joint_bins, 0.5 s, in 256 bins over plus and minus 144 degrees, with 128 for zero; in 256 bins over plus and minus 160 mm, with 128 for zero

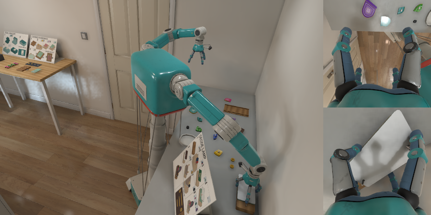R joints 1 87 -53 73 -70 40 -159, 214 -687 39, 2 3 -100, 69 -72 -1, 86, tips 0 -51 123, 84 0 117, 0 49 123, -89 0 114. L joints 88 53 -58 104 -78 104 -18, 423 175 438, 0 0 -100, 0 -100 0, 126, tips 0 73 123, 73 0 123, 0 -73 123, -73 0 123. Torso joints 646. Base. Camera -540 -1082 1058, 38 73 -57, 89 -45 2

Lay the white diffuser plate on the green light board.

128 128 128 128 128 128 128 197 128 119 128 130 128 127 128 138 128 124 128 126 128 128 128 128 128 128 128 255 128 128 128 128 128 128 128 128 128 128 128 128 128 128 128 128
